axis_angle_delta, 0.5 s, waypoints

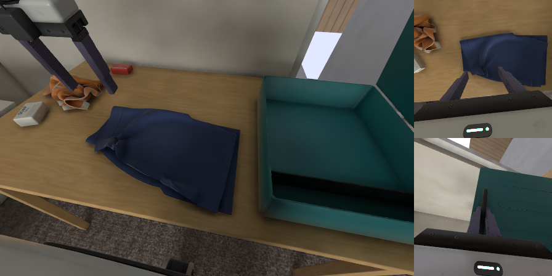R 530 -392 1189, 70 70 -17, 1 -25 -97, 14. L 428 340 962, 17 0 -99, 5 -100 1, 89. Base. Head 11 49. Camera 147 16 1169, 65 13 -75, 20 -98 0

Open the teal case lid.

right position: 0.1 -8.8 0.1; rotation: 1.00 0.02 -0.02 14.7; gripper: 0.9
left position: 0.0 0.0 0.0; rotation: 0.98 0.15 0.16 0.1
base: 0.0 0.0 0.0
head: -0.1 0.0
